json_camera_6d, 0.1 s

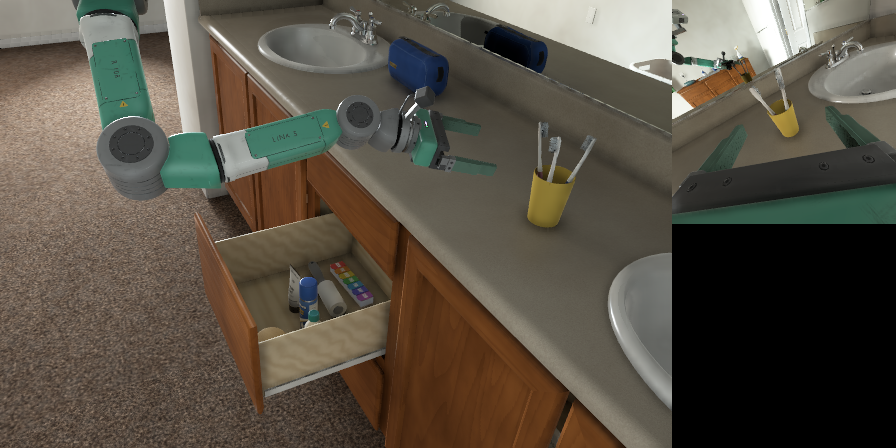R 247 -130 968, 97 16 17, 2 67 -74, 110. Base. Camera 1085, 2 -83 -56
{"arm": {"position": [0.247, -0.130, 0.968], "rotation": [0.238, -0.727, -0.644, 0.022, 0.667, -0.745], "gripper": 0.110}, "base": [0.000, 0.000, 0.000]}

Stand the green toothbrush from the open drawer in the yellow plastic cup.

{"done": true}
